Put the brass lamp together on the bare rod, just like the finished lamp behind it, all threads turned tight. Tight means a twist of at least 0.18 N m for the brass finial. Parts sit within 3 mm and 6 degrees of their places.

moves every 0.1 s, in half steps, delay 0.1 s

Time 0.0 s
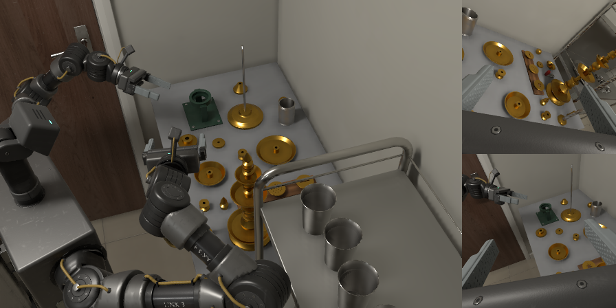C548 R456727470498535594600495504110e501722366 L435769563592526471484458411110e321786581

hold
L490512513505496503500
L476532532512492507500
L461552551520486514500
L447564562524484519500
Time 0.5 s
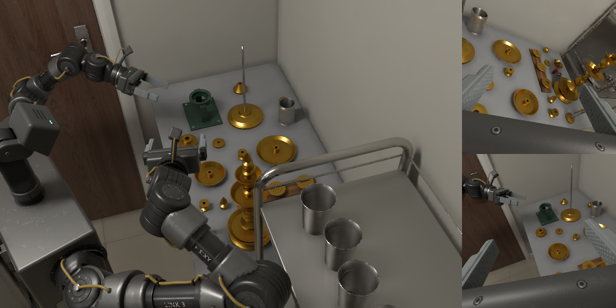C548 R456727470498535594600495504110e501722366 L432775568592532477490464407110e315784581

L437568567527484521500
L431568566526484522500
L428566562526486527500
L425566560525488529500e443456483
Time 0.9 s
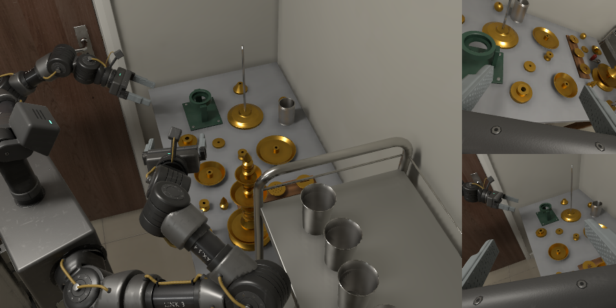C548 R456727470498535594600495504110e501722366 L417790583586551497506483402110e300775577

L427562557523490528500e456470483
L433556551518492525500e473490486
L444546544515494523500e486496492
L455538534511496521500
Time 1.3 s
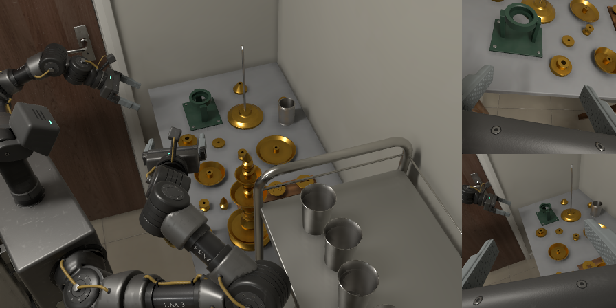C548 R456727470498535594600495504110e501722366 L405799592578563507512496401110e294772575

L471526522508498514500
L485512510
hold
hold
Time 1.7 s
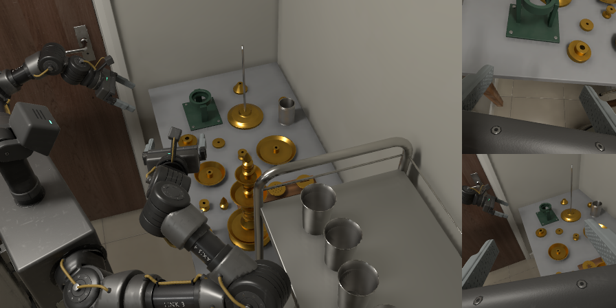C548 R456727470498535594600495504110e501722366 L401803595574567510513500401110e293772574

hold
B500500499
B501500494
B503500484
B505500472
R504500498e496496491 L505500499 B507500461
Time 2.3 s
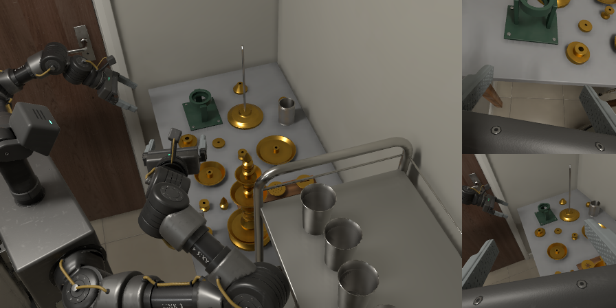C548 R459727467502535594600495500110e499722361 L409803594574567506509500400110e301772578

Re492492486 B508500451
R502500497 B510499443
L501498498 B511499437
B512499431
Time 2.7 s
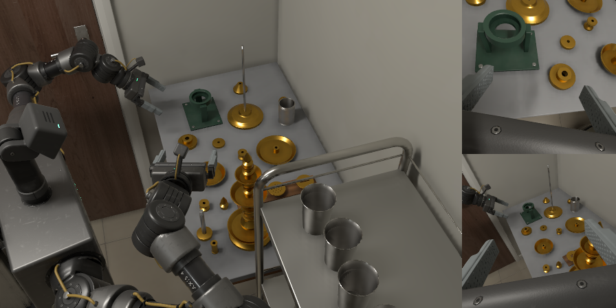C548 R466727454515535592599495486110e488721340 L436803587574567496494500400110e330772588

Re494494494 L503500499 B513499426
B514499421
B514499421
R499500497 B514499422
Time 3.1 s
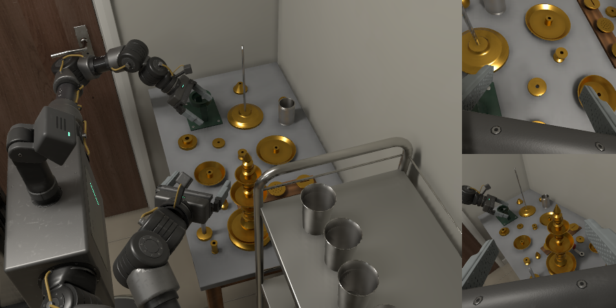C548 R475727430538535585592495461110e468721316 L480803566571567477469500405110e373771595

B513499423
L500500500 B513499426
B512499430
B511499436
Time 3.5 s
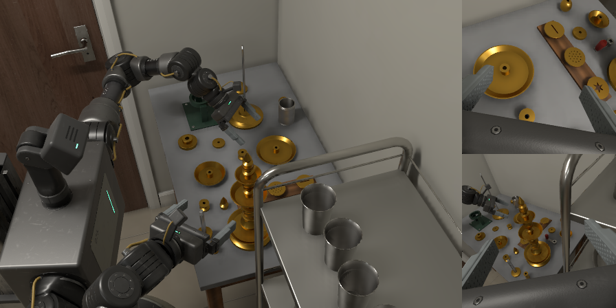C548 R477727410554535576582495444110e444721297 L509803543565567463451500413110e414771591

B510499444
B509499453
Re509504505 L498500503 B507499462
R501500503 B504500472
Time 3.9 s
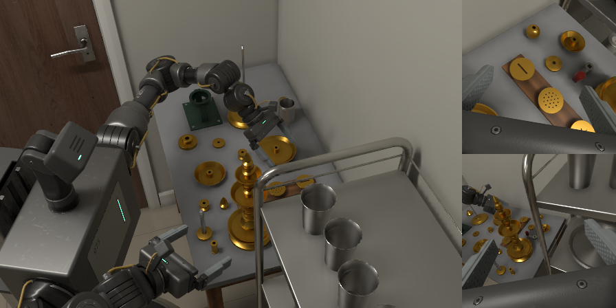C548 R476727394566535567572495431110e428721289 L529803520558567454437500422110e441771583

B502500484
R498498503e515506506 L496498502 B501500493
hold
hold
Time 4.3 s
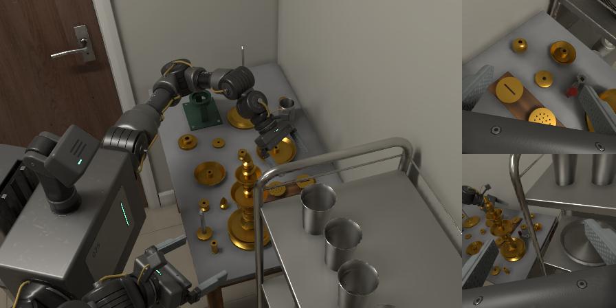C548 R475727390569535564569495428110e426722288 L533803514556567451434500425110e446772581

hold
hold
L513496505500490500460
L527492514500478500460
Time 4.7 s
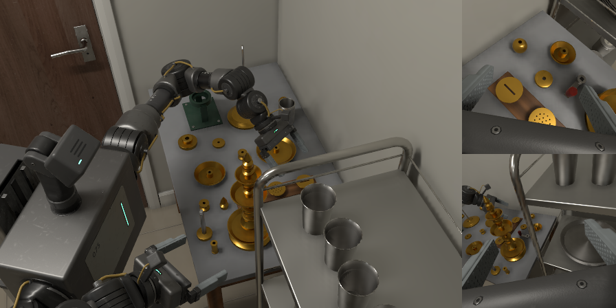C548 R475727390569535564569495428110e426722288 L533803514557567452435500424110e446771581

L536488521502468501460
L532490528502466501460e513456501
L527490537502464501460e514486496
L518496543500462500472e505506499
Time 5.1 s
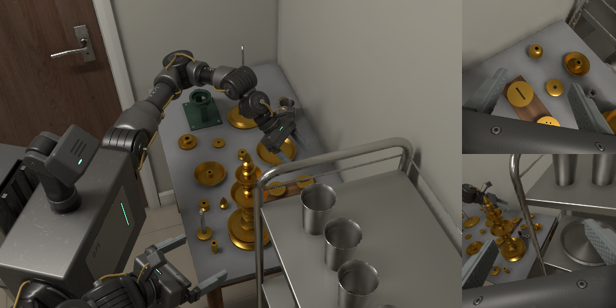C548 R475727390569535564569495428110e426722288 L539801518564568464452500413063e448764582

L508502553500462500500e495510501
L491514562501462503500e487532502
L473522573501464503500e476568497
L457534581502464501500e456578500
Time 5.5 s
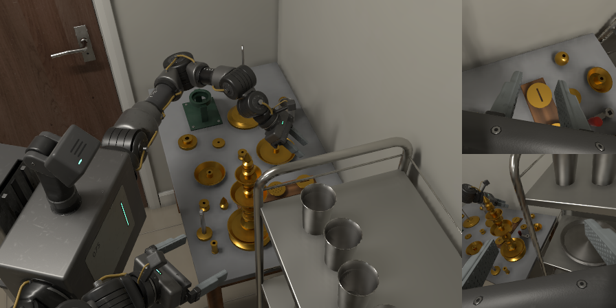C548 R475727390569535564569495428110e426722288 L539802531571568484478500402042e446770581

L445544586502466501500e435570503
L439550583502470501500e423552505
L437554574501472503500e417540507
L439558568501476503500e412534504
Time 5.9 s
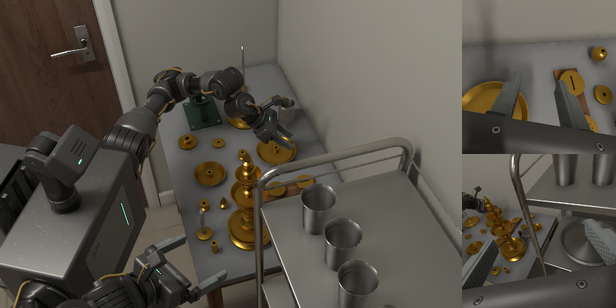C548 R475727390569535564569495428110e426722288 L528812547572569500500500400042e432783582

L447560559502480501500e415536498
L455560548502484501500e428538492
L470552531500490500500e447538487
L484540516500494500500
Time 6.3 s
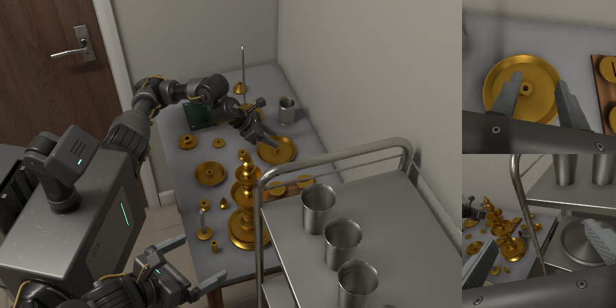C548 R475727390569535564569495428110e426722288 L520822557572570507510500401042e418790581

L494524506
hold
hold
hold
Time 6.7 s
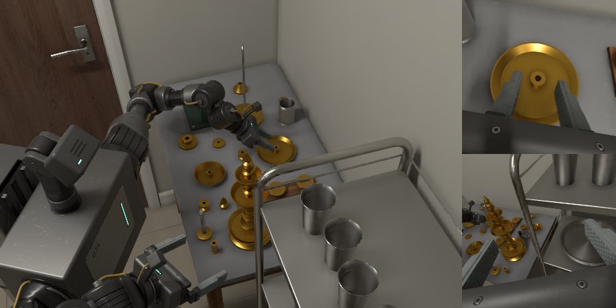C548 R475727390569535564569495428110e426722288 L519826558571569509512500401042e416792580

L509512501
L516526500
L520532502
L518528501499500497500
L515522502
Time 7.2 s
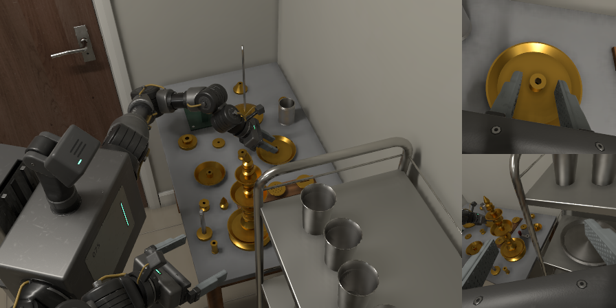C548 R475727390569535564569495428110e426722288 L522832558572569509512500401042e417796579

L511516502
hold
hold
L500500500
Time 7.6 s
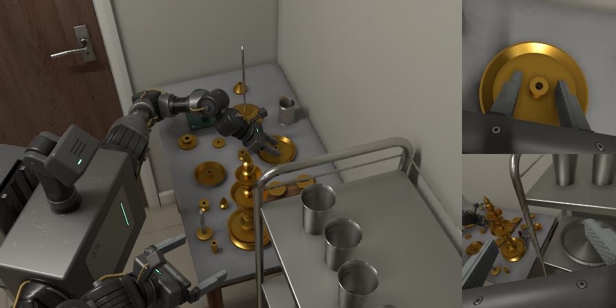C548 R475727390569535564569495428110e426722288 L524834559572569509512500401042e417798578

L500500500500500500460
L500500500500500500460
L500500500500500500460
L500500500500500500472
hold
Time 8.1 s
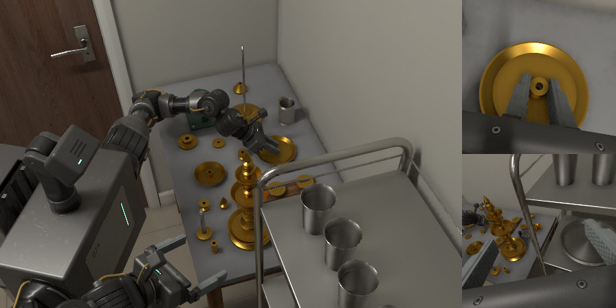C548 R475727390569535564569495428110e426722288 L524834559572569509512500401022e417798578

hold
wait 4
L501472498500498500500
L506444494
L519416483501492498500
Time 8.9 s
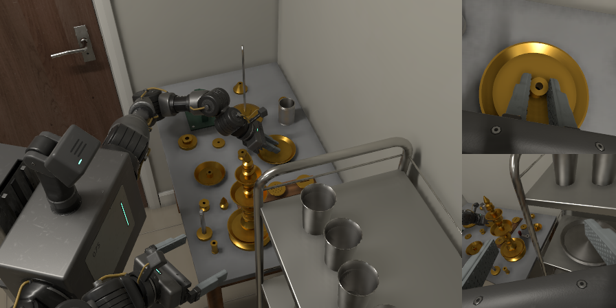C548 R475727390569535564569495428110e426722288 L524830558572569509513500401022e419794579

L530404469500488500500
L544404457500482500500
L553416450500478500500
L555418451501476498500
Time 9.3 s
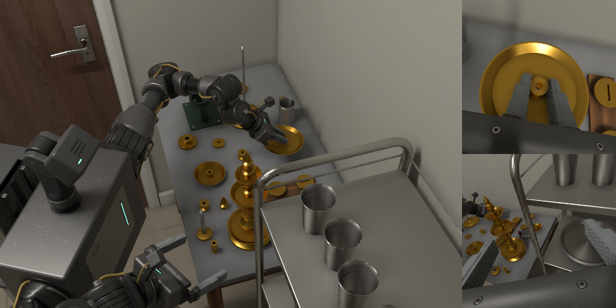C548 R475727390569535563569495428110e426722288 L533811550570569519526500403022e441765584

L553414454501474498500
L546404462501474498500
L535396472500474500500e581340413
L517388494500476500500e531356428
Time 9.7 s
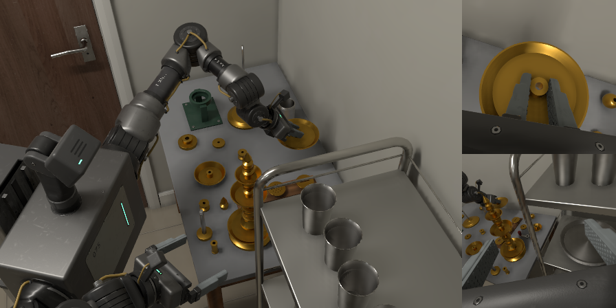C548 R475727390569535564569495428110e426722288 L541795543566569529541500409022e463728571

L498386520501478498500e485372447
L480390542501482498500e447396471
L466396554501486498500e425414486
L459404562500490500500e410432498
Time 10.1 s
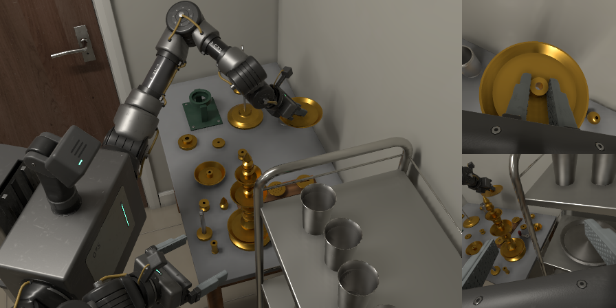C548 R475727390569535564569495428110e426722288 L538774550562569538552500415022e455706563

L454410566500492500500e407452508
L450416568501494498500e405466511
L448420572501494498500e407480515
L445424574e410490514
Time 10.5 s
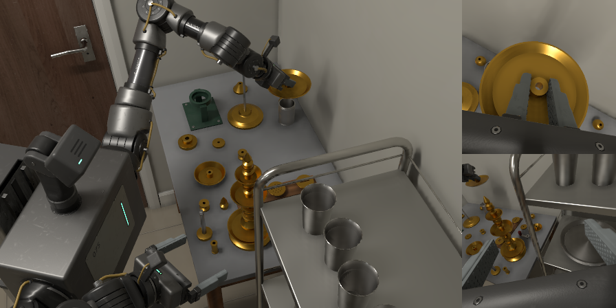C548 R475727390569535564569495428110e426722288 L529758563560569540556500417022e437698566

L442428575500496500500e409486504
L440434578501494498500e413490502
L436440581503494499500
L433450581503492499500
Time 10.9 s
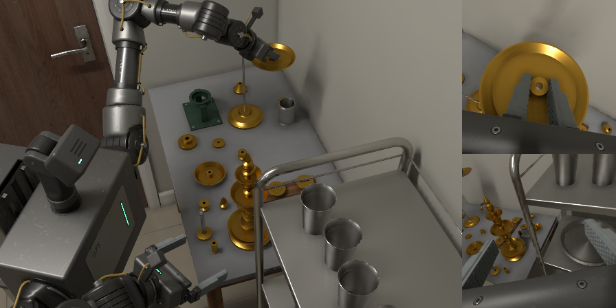C548 R475727390569535564569495428110e426722288 L516744581559569542559500419022e419698568

L431464585500492500500
L429486586500490500500
L427508584500488500500
L439530568503490499500
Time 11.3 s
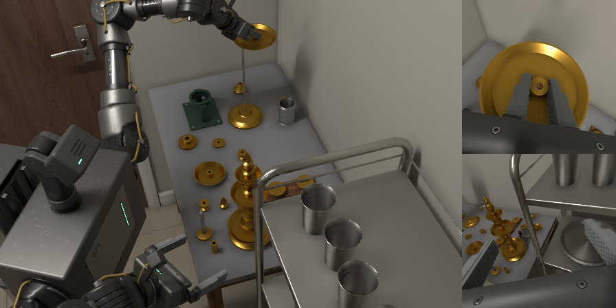C548 R475727390569535564569495428110e426722288 L504742597556569546563500423022e406703571

L455542548501492498500
L476544525
L489540510
L497524501502498501500
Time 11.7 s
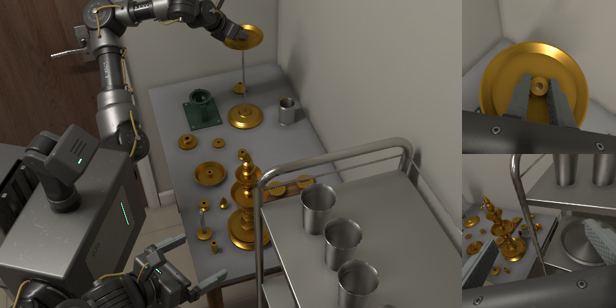C548 R475727390569535564569495428110e426722288 L498751604555569548566499425022e400711575

L499510497
hold
hold
hold
hold
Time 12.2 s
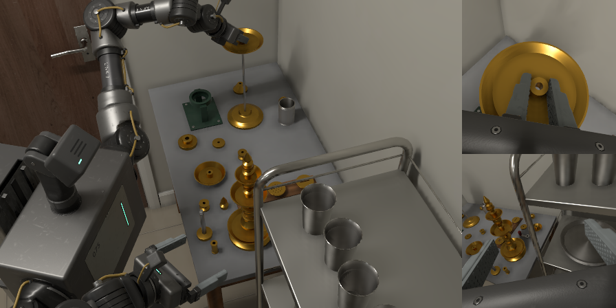C548 R475727390569535564569495428110e426722288 L498753604554569548567500425022e401711575

hold
L497494498
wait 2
L499496497
hold
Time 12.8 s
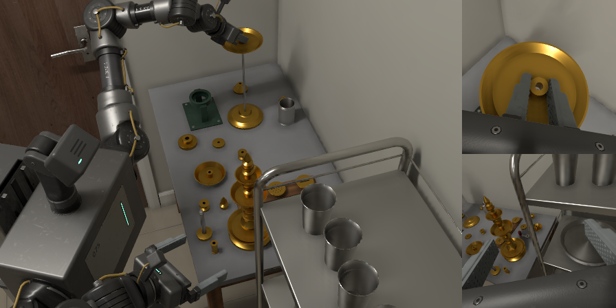C548 R475727390569535564569495428110e426722288 L498752604554569548567500425022e400711575

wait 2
L501498498
L502498497
L502502497
L499504497
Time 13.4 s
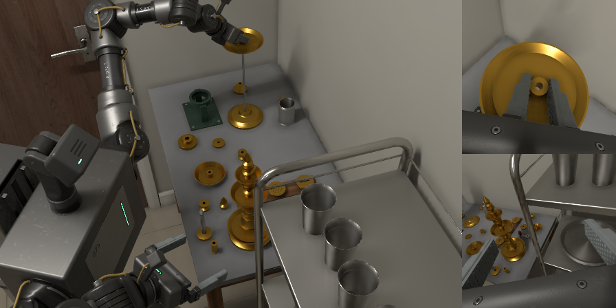C548 R475727390569535564569495428110e426722288 L498753604554569548567500425022e401711575

L498506499
L498504499
L499506497
L499506497
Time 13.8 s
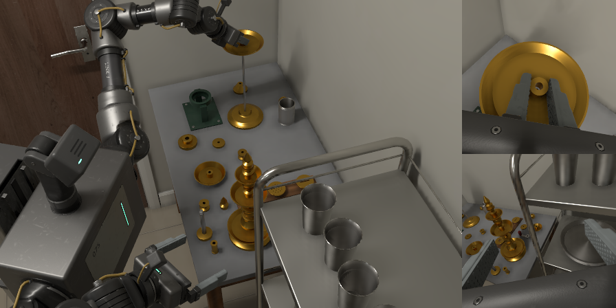C548 R475727390569535564569495428110e426722288 L498754604554569548567500425022e401712576

L499506497
L498504499
hold
hold
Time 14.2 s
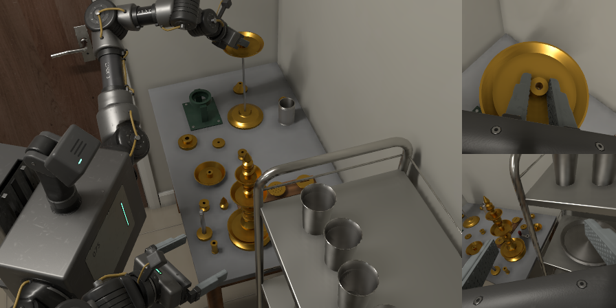C548 R475727390569535564569495428110e426722288 L498756604554569548567500425022e401713576

hold
L499524497
L498556499
L498586499
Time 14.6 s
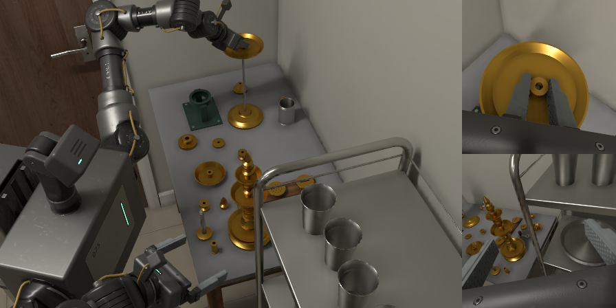C548 R475727390569535564569495428110e426722288 L498759604555567550567500426022e400715577

L498616499
L505642503
L504618505
L496602495
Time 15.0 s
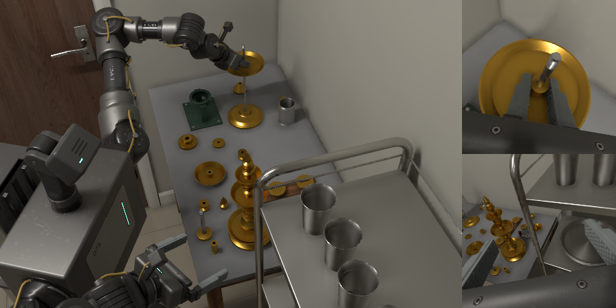C548 R475727391569535564569495428110e426722288 L498785604554569548567500425020e401725581

L496602495
L500608500
L500612500
L499602497
